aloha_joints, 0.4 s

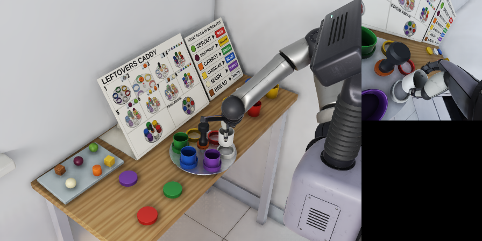R joints 141 49 21 126 -110 -75 134, 428 -273 83, 1 0 -100, 42 -91 0, 43, tips 13 12 105, 20 67 105, 5 68 105, -8 35 47. Torso joints 746. Base. Camera -5 694 950, 42 -67 -61, -85 -53 0
[2.462, 0.858, 0.370, 2.208, -1.919, -1.314, 2.335, 0.53, 0.013, 0.012, 0.105, 0.020, 0.067, 0.105, 0.005, 0.068, 0.105, -0.008, 0.035, 0.047, 0.746, 0.000, 0.000, 0.000]

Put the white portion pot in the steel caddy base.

[2.421, 0.817, 0.395, 2.233, -1.905, -1.328, 2.411, 0.35, 0.016, 0.046, 0.094, 0.018, 0.049, 0.102, 0.005, 0.050, 0.100, -0.008, 0.035, 0.047, 0.746, 0.000, 0.000, 0.001]
